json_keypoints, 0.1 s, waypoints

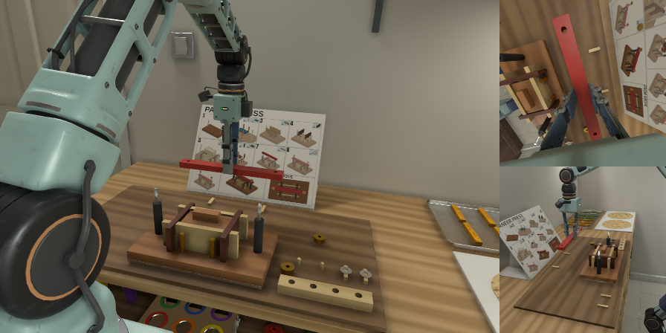R 601 -7 173, 1 0 -100, 100 0 1, 29. Base. Camera -159 -254 466, 91 23 -35, 26 -97 3
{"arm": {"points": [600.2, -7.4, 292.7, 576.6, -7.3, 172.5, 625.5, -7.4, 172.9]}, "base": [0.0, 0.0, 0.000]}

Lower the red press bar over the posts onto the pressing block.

{"arm": {"points": [506.6, -7.4, 323.4, 496.1, -7.5, 203.4, 516.2, -7.3, 203.3]}, "base": [-0.3, -0.5, 0.001]}
